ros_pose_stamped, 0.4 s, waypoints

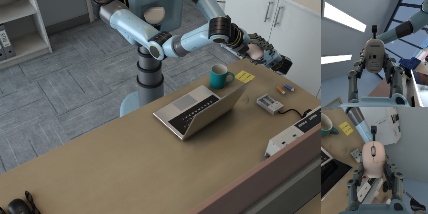R 650 68 340, 7 78 -62, 38 55 74, 54. L 639 84 332, -7 -77 63, -38 -56 -73, 49. Camera 1274 -764 1022, -60 39 -70, 56 82 -2
right_pose: {position: {x: 0.6498, y: 0.0675, z: 0.3400}, orientation: {x: -0.191, y: -0.880, z: -0.432, w: 0.054}}
right_gripper: {position: 0.0543}
left_pose: {position: {x: 0.6392, y: 0.0839, z: 0.3324}, orientation: {x: 0.053, y: -0.428, z: 0.882, w: 0.190}}
left_gripper: {position: 0.0495}

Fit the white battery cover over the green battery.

right_pose: {position: {x: 0.6499, y: 0.0684, z: 0.3420}, orientation: {x: -0.064, y: -0.899, z: -0.434, w: -0.008}}
right_gripper: {position: 0.0517}
left_pose: {position: {x: 0.6389, y: 0.0835, z: 0.3317}, orientation: {x: -0.011, y: -0.428, z: 0.902, w: 0.062}}
left_gripper: {position: 0.0441}
